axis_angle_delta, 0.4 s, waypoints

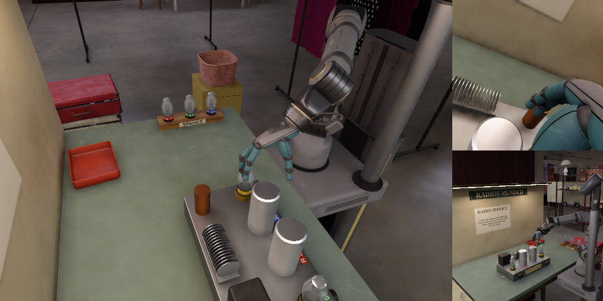R 354 237 200, 11 30 -95, 94 -34 1, 77, tips 13 -6 104, 18 84 105, 3 84 105. Base. Camera 605 622 618, -30 -72 -62, -94 35 4

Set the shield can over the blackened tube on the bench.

position: 0.5 1.5 -4.9; gripper: 7.8; thumb: 0.0 0.0 0.0; index: 0.0 0.0 0.0; middle: 0.1 0.1 0.0
base: 0.0 0.0 0.0
